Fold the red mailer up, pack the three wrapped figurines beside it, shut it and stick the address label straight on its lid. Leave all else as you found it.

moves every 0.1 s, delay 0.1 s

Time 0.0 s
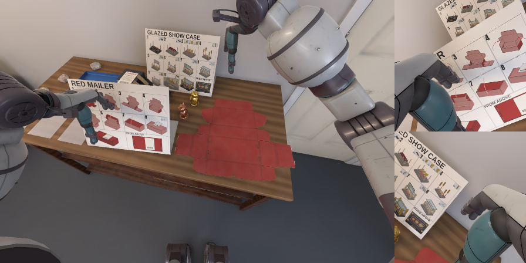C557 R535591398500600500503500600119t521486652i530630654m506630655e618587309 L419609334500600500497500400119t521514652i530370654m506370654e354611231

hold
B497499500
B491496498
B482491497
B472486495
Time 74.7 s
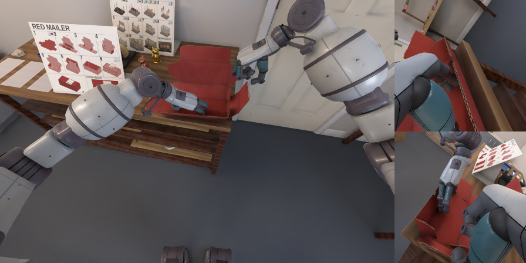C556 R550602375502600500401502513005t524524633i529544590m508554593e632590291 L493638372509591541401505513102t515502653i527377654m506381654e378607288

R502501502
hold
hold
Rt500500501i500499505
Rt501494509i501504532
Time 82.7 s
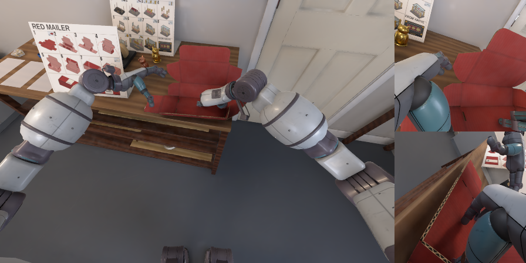C556 R519638377504588548401499510049t520510653i522606654m508554593e623614278 L462624387581557488487498401119t521544630i530340630m506340631e367613265

L501532502
L504528503499500501500
Rt513501500 L507522502499500501500
Ri500502500 L507516501
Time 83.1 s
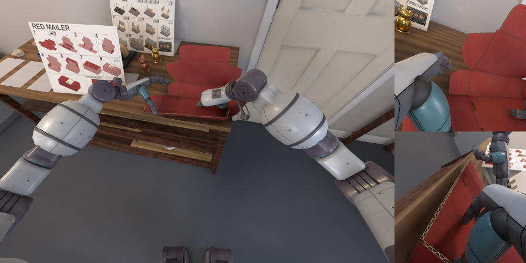C556 R519638377504588548401499510049t521510653i522606654m508554593e623614278 L464635387581558487487496401119t521544630i530340630m506340631e370616264

L507510501
Rt514501501 L506506501
hold
Rt514501501 Lt501500500
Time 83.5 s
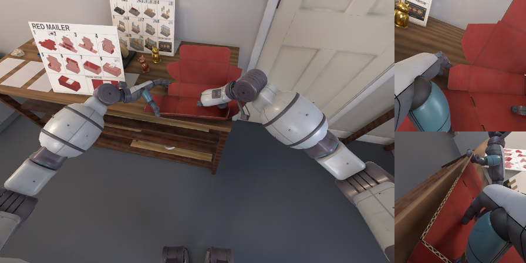C556 R519638377505588548401500510050t521510653i521606654m508554593e623614278 L466638387581558487487496401119t521545630i530340630m506340631e371617264

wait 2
Ri500502501 L501501501t501497503i500502503m500502503
Lt501493506i500506506m500506506
Rt514501500 L501501502501499500500t501490510i500509509m500509509
Rt509501501 L501500502t501488511i500511510m500511510
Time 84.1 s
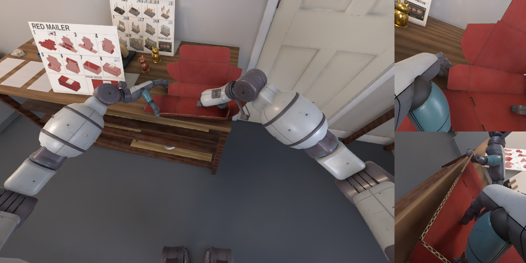C556 R519638377505588548401500510050t521510653i521606655m508554593e623614278 L466637387581558487487496401119t520544631i530344634m506343635e371617264

Rt503504500i501497500m500500499 L502500501501499500500t502489509i500499499m500511509
Rt501509500i501493500m501500496 L503500501t502490507m500512509
Rt502513499i502489499 L503499501501499500500t502489507m500512508
Rt503512500m500500496 L503499502m500512507
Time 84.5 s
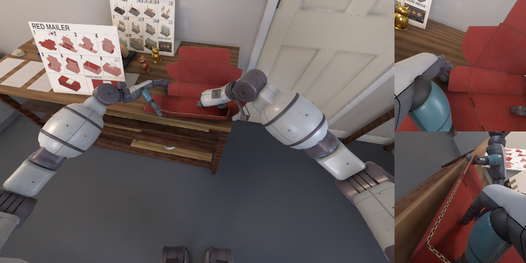C556 R519638377504588548401499511049t519510653i520606655m509554590e623614278 L466636387581558488487498401119t520533641i530345636m506356647e371617264

Rt504510500i502490500m500500496 L503499502501499500500t502503499m500512506
Rt505506500i502494500m500500496 L503498502t501510493m500512504
Rt504503501i501497501m500500496 L502498502m500511502
Rt504502500i501499500m500500496 L501498502t501504496i500501501m500498500
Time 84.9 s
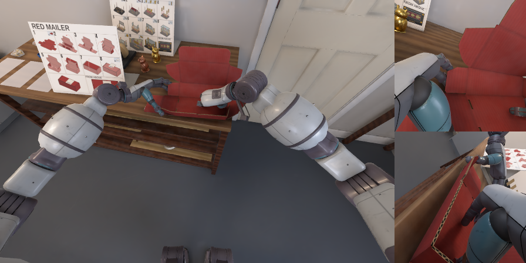C556 R519638377504588548401498511045t517513653i520603654m509554585e623614277 L467635387581558490488499401119t520535640i530344635m506371654e371617264

Rt504501501i501500500m500500499 L501499501t501489506i500506503m500497499
Rt504500501m500500501 L500499501t501479511i500511505m500499500
Rt505499501i501501501m500500504 L500499502t501477510i499514506m500508501
Ri501501500m500500504 L501499502t501486506i499511505
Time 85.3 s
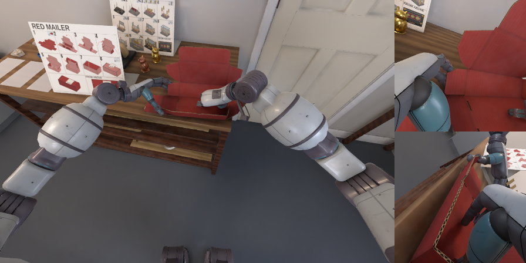C556 R519638377504588548401498511045t517513653i520603654m509554584e623614277 L467634387581558490488499401119t520524645i530351638m506371654e371617264

Rm500500504 Lt501489503i500511506m500509501
Ri501502500m500500503 L501500501t501490502i500510506m500508501
Rt505498500m500500503 L501500502t500490502m500508501
L501500502t500490502i500508505m500508500
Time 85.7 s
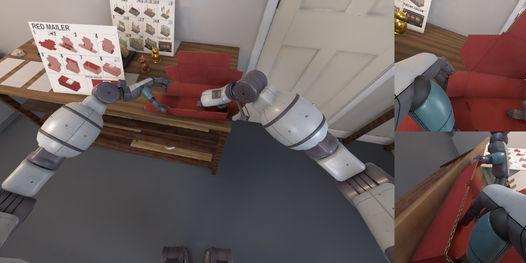C556 R519638377504588548401498511045t517513653i520603654m509554589e623614277 L467633387581558490488499401118t521510650i529364645m506381655e370617264

Rm500500502 L502500501t500490502i500507504m500508499
R501514502 L502500501t500491502i500507504m500508499
L502500501t500492502i500507503m500508499
L503500501t500492502i500507503m500507500
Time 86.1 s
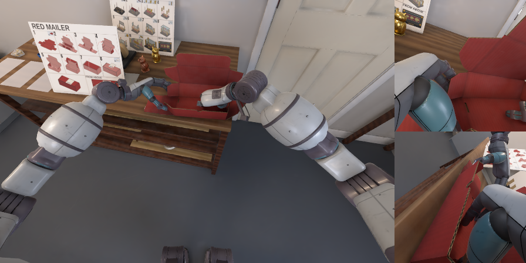C556 R519638377503588548401498511046t517512652i520603654m509554591e623614277 L467632387581558490488499401101t520502652i529372650m506388655e370616264

L504501501t501482504i500518508m500516499
Rm500500501 L505502501t501482501i501519505m500518499
L505502501t501490500i501512502m500512500
L506501500t501501499i501503499m500503500
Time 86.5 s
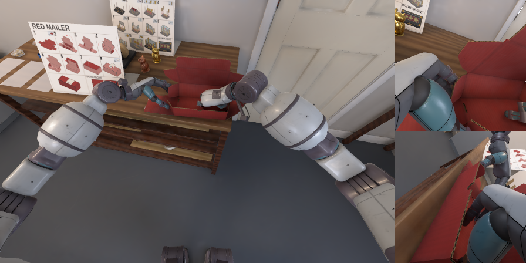C556 R519638377503588548401498511046t517512652i520603654m509554591e623614277 L469632386581558490488499401069t520486655i529388657m506406654e371617265

L506501500500501501500t502504499i501499499m500502500
Ri501503500 L507501501500501502500t502502500i501501500m500504500
L508501501t501501500i501502500m500503500
L508501500500500502500t501507500i501500500m500478501
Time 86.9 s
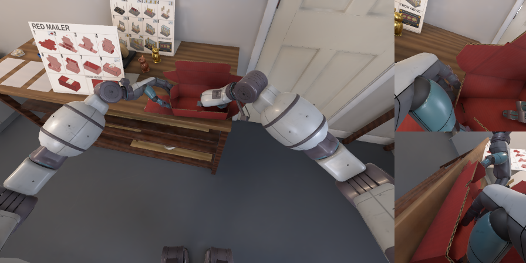C556 R519638377503588548401498511046t517512652i520603654m509554592e624614277 L471632386580559490488499401070t521489654i529387655m506409654e371617265

L510501500t501508500i501499500m500475501
L513501500500501503500t501508500i501499500m500480500
L515502499501501504500m500493499
L516502499501501504500i501500500
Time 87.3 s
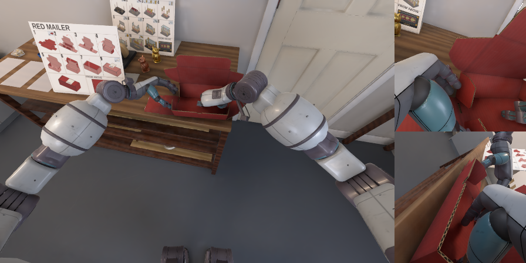C556 R519638377504588548401498511046t517512652i520602654m509554592e624614277 L474631386578562491489499401090t520496654i529386655m506386655e372617267

L516502499500501504500
L515502500500501504500t501501500
L515503499500500504500
L515504498500500504500
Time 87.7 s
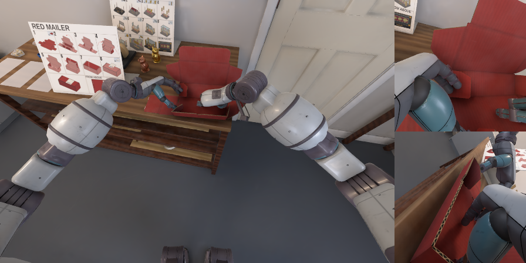C556 R519638377504588548401498511046t517512652i520603654m509554592e623614277 L479631385574567491488499401092t520498654i529386655m506385654e375617270

L516504498500500504500m500499500
R501513502498499501500 L515504499500500504500
L509504500
R501514502 L504503501
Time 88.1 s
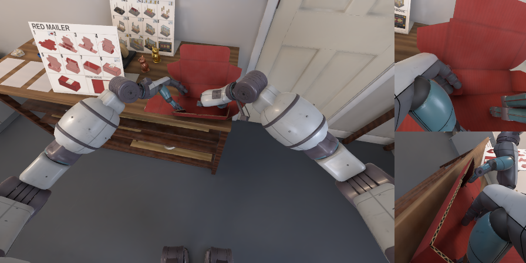C556 R519638377503588548401498511046t516513652i520603654m509554592e623614277 L485632384570571491488499401092t521498654i529386655m506386654e377618272

hold
hold
hold
hold
L496501503
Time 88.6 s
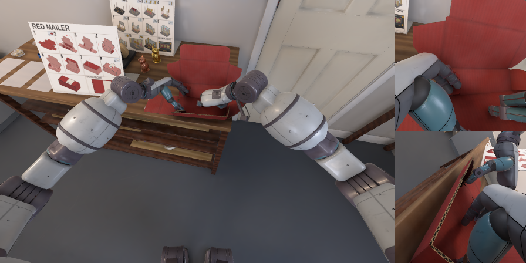C556 R519638377504588548401498511046t516513652i520603654m509554592e623614277 L485632384570571491488499401092t521498654i529386655m506386654e377619272

L490500505499500498500t500502500i500498500m500498501
L482499507499500497500t500503500i500497500m500497501e488492496
L474499507499500496500m500497500
L468497508499500496500t500503500
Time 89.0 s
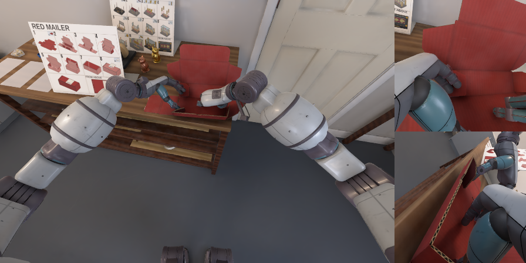C556 R519638377504588548401498511046t516513652i520603654m509554592e623614277 L478631385573568491488499401096t521500654i529383655m506384655e373615270

L465494507500500497500t500502499
L465487507
L466479506500500501500
L469471506500501503500
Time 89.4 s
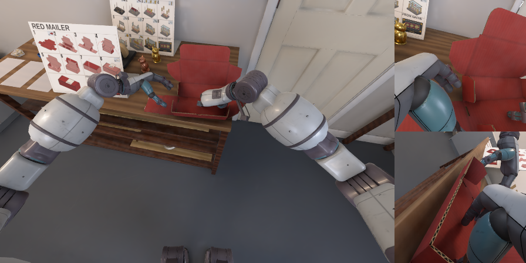C556 R519638377503588548401498511046t516513652i520603654m509554592e623614277 L463624387574567491488500401099t521502653i529383655m506383654e366610267

L473468506500501505500
L481475505499500504500t500499501
L488484504499500503500
L494493503
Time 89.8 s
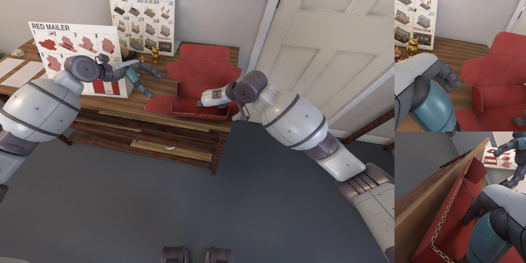C556 R519638377504588548401498511046t516513652i520603654m509554592e623614277 L454613389570571491488499401099t521502653i529383655m506383654e360602269

hold
L500502502500500500500
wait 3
L501503503
L501504504
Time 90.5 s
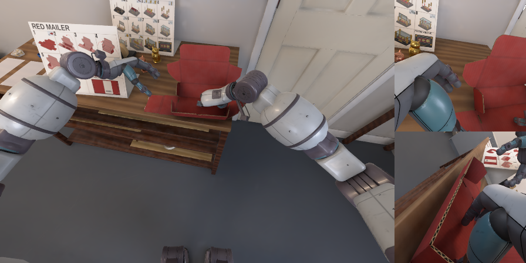C556 R519638377504588548401498511046t516513652i520603654m509554592e623614277 L453612389570571491488499401098t521501654i529383655m506383654e360602269

hold
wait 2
Lt500501500i500499500m500502500
Lt500504500i498495500m500520495
Lt500508499i495491499m500544479
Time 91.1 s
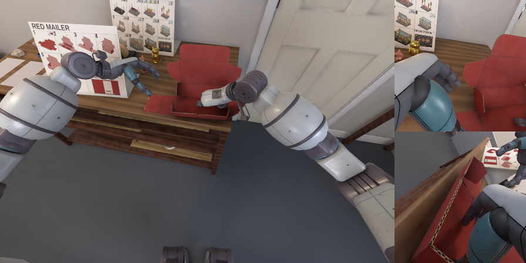C556 R519638377504588548401498511046t516513652i520603654m509554592e623614277 L454613389570571491488499401098t521502654i529382655m506384654e360602270

Lt500510498i493490498m502555453
Lt500508498i494493498m503541447
Lm502519462
Lt501503500
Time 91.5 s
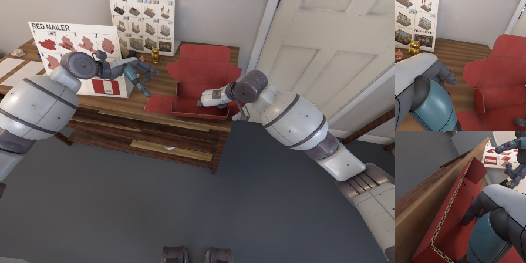C556 R519638377503588548401498511046t516513652i520603654m509554592e623614277 L454613389570571491488499401084t521512652i522371653m508444603e360602270

Lm500501494
Lm500500498
Lt500493502i500501501
L500503502501503501500t500489502i500505502
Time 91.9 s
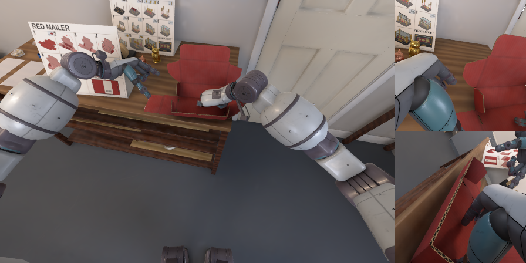C556 R519638377503588548401498511046t516513652i520603654m509554592e623614277 L454613389570571491488499401084t522513652i521371653m508446593e360602270

L499504503503508503500t500487501i500507502
L499507503506514505500t500488500i500509501
L500509503509520507500t500490500i500510501
L499511503510523509500t500490500i500511500
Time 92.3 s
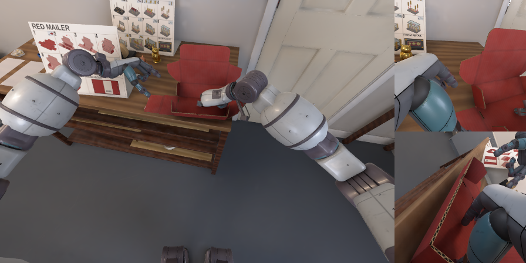C556 R519638377504588548401498511046t516513652i520603654m509554592e623614277 L453615389562577484468507406063t522497653i522382655m508446593e363602273

L499512503510525509500t500491499i500510500
L499511503510526509500t500490494i500511500
L499511503511526510500t501489486i500510494
L499512503511526510500t502490483i501511489
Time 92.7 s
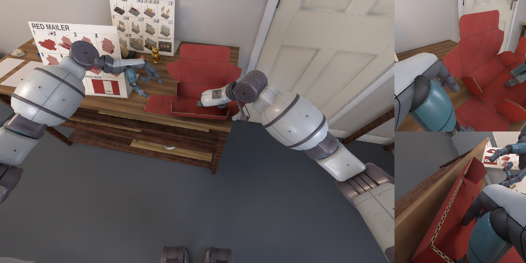C556 R519638377504588548401498511046t516513652i520603654m509554592e623614277 L452620389543588478434514426042t522483648i522396654m508446593e368601282

L499512502511526510500t501495489i502510484
L500511501511526510500t501497492i501504492
L499512501511526510500i501503492
L499512501510526510500t501497497i500500501m500500499
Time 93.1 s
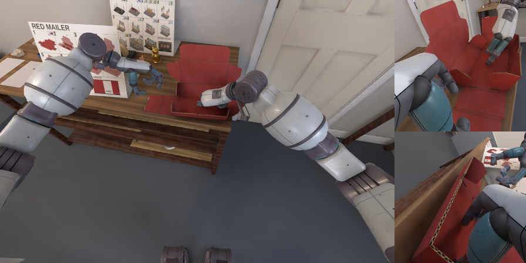C556 R519638377503588548401498511046t516513652i520603654m509554592e623614277 L450625389521596482409512460031t524477634i523406640m508446593e373599291

L500512501510525510500t500499500i500500499m501500500e509490517
L499512501510525510500t499501502i500500499m501500500e507490515
L499513500510524509500t500499502i501504498m500500499e507493513
L498516500508520507500t500496501i501506498m500501496
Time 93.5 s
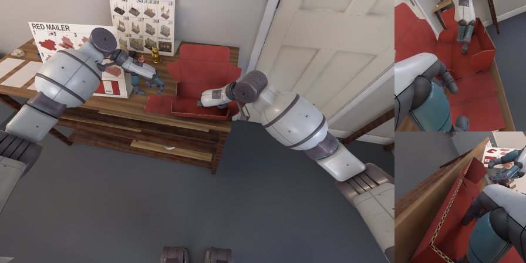C556 R519638377503588548401498511046t516513652i520603654m509554592e623614277 L449630389502600493400502498030t524476635i524407638m509446593e377595297

L496519501506515506500t500500499i500500499m499500500
L495522502503508504500t500500499i500499500m500500501
L495522502501503501500t500498499i500501499m500499498
L496519502m500500496
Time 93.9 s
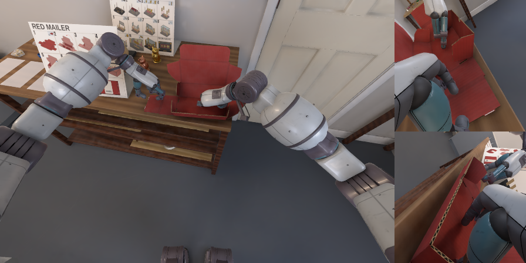C556 R519638377503588548401498511046t516513652i520603654m509554592e623614277 L447638389496600500401496512027t524474634i524409637m509446591e378596298

L497514502t501497498i501504497
L499508502t500503499i500497499m500500504
hold
hold
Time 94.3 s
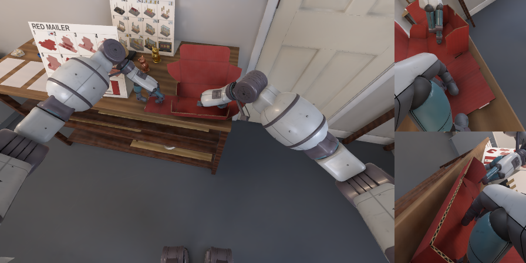C556 R519638377503588548401498511046t516513652i520603654m509554592e623614277 L446642389497600500401497512027t524474633i525409635m509446592e378598297

hold
Li503505503
hold
Li504510497
Li503510496
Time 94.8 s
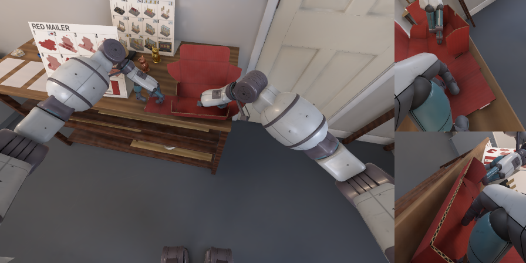C556 R519638377503588548401498511046t516513652i520603654m509554592e623614277 L446641389497600500401497512027t524476633i527412638m509446593e378598297

Li503510496
Li502510495
Li502509495
Li501509494
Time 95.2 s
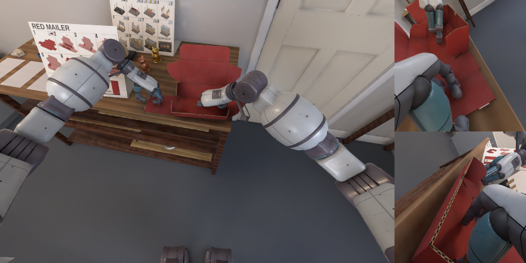C556 R519638377503588548401498511046t516513652i520603654m509554592e623614277 L446641389497600500401497512020t524476633i531425631m509446593e378598297

Li500508494
Li500508494
Li499508493
Li499507493
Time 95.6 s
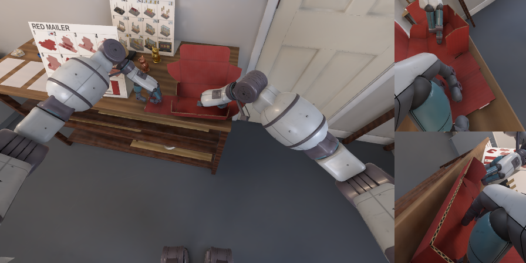C556 R519638377503588548401498511046t516513652i520603654m509554592e623614277 L446641389497600500401497512015t524476633i532435623m509446593e378598297

Li499507493
L500504501i500506493
L500505501i499506492
L500506500i500505492
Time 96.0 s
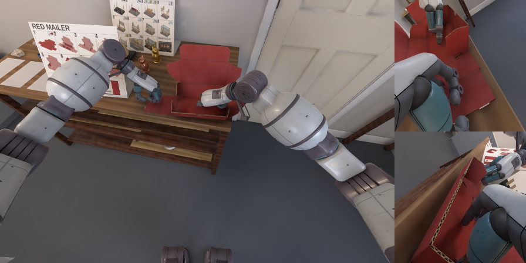C556 R519638377503588548401498511046t516513652i520603654m509554592e623614277 L446642389496600500401497512011t524476633i530444614m509446593e378598297

L501506500i499505492
L501507500i500504492
L500506501i499504492
L500502502i500504492
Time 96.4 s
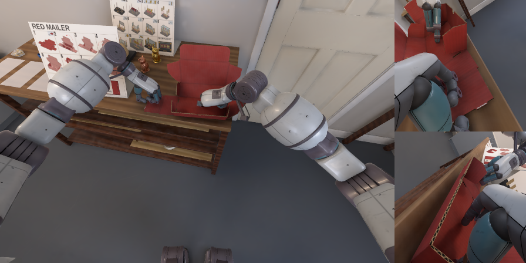C556 R519638377503588548401498511046t516513652i520603654m509554592e623614277 L446644388496600500401497512008t524476633i530450604m509446593e378598296

Li500503492
Li500503492
Li499503493
hold
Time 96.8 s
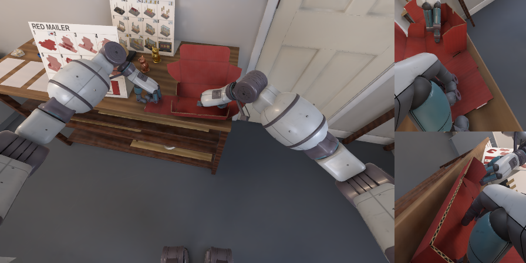C556 R519638377503588548401498511046t516513652i520603654m509554592e623614277 L446643389496600500401496512006t524476633i530454594m509446593e378598296

hold
Li500500499
L501502502
L503502501
L505503500
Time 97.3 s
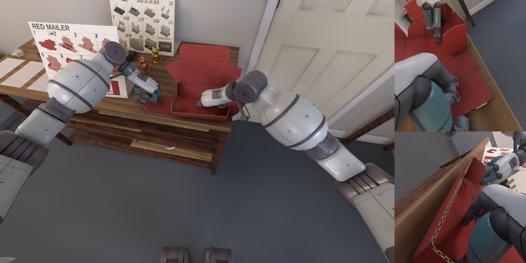C556 R519638377503588548401498511046t516513652i520603654m509554592e623614277 L446643389496600500401497512005t524476633i529456590m509446593e378599296

L505503500
L505502500
L505503500
L500502502
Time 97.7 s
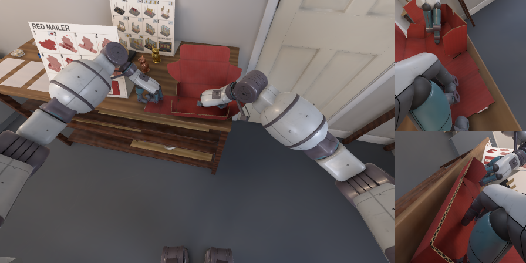C556 R519638377503588548401498511046t516512652i520603654m509554592e624614277 L448643388496600500401496512006t523477633i529456590m509446593e379599296

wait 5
L501503502
L502503502
L504503501
L505503501
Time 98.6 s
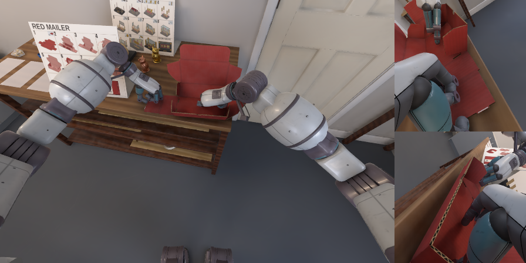C556 R519638377503588548401498511046t516512652i520603654m509554592e623614277 L448643388496600500401496512006t524477633i529456590m509446593e379599296

Lt500499500
L504503501500500501500
L504502501
L504501501500501501500
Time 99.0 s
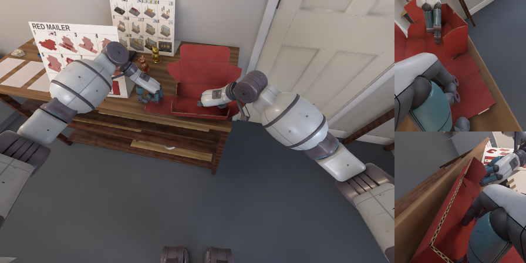C556 R519638377503588548401498511046t516512652i520603654m509554592e624614277 L449643388495600500401495512008t524479634i529456590m509446593e379599297

L504500501500501501500
L504498502500500502500
L505497502500500503500
L506496501500500503500
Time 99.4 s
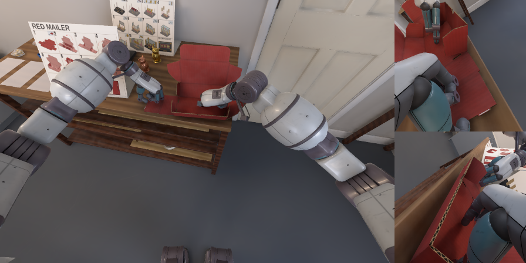C556 R519638377503588548401498511046t516512652i520603654m509554592e624614277 L449642388493600500401493512008t524479635i529456590m509446593e379598297

L506495501500500504500
L507494501500500504500
L508494501500501504500
L508494500500501505500
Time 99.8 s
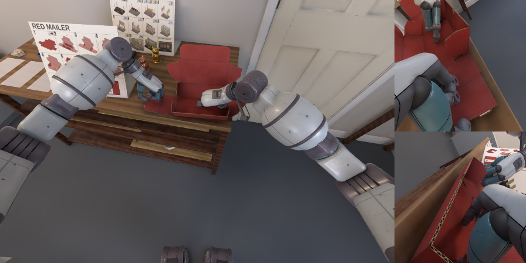C556 R519638377503588548401498511046t516512652i520603654m509554592e624614277 L450640388487599501402487512009t524480635i529456590m509446593e380596299

L508494501501500505500
L509494501501500505500
L509495500500501505500
L510494500500501505500
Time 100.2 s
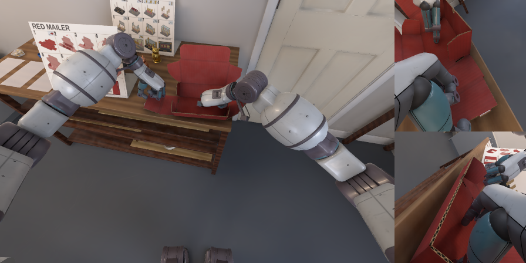C556 R519638377503588548401498511046t516512652i520603654m509554592e624614277 L451636388480598502403480512010t524481635i529456590m509446593e381594302

L510495501500500505500
L510495501500500506500
L510496500500500506500
L510496501500500505500
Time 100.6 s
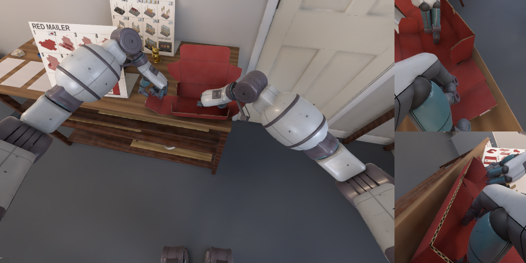C556 R519638377503588548401498511046t516512652i520603654m509554592e624614277 L453633388472596503405472512009t525480635i529456590m509446593e383592305

L509497501500501504500
L508499501500501504500
L507499501500500503500
L505500501500500502500
